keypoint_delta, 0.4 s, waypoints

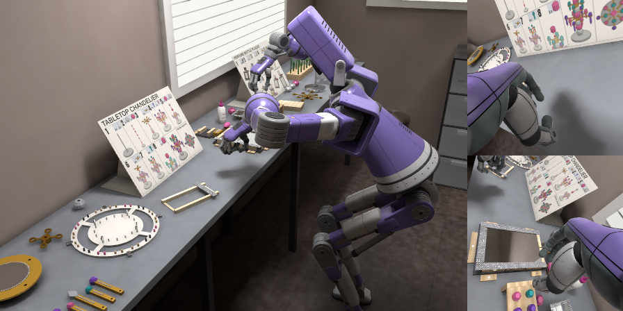R 102 624 1899, 0 100 0, -87 0 -49, 35, tips 15 22 125, 23 71 125, 6 72 126, -10 40 66. L -17 744 1501, 3 100 1, 97 -3 24, 16, tips 17 -25 107, 17 -69 108, 6 -44 74, -10 -40 66. Base. Camera 827, -1 45 89, 100 3 0

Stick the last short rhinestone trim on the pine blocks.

R500500500504499502496499498t500499500i500499500r500500500 L424523370497501518503501485t499500500i500500500m500500500r500500500 B500500500
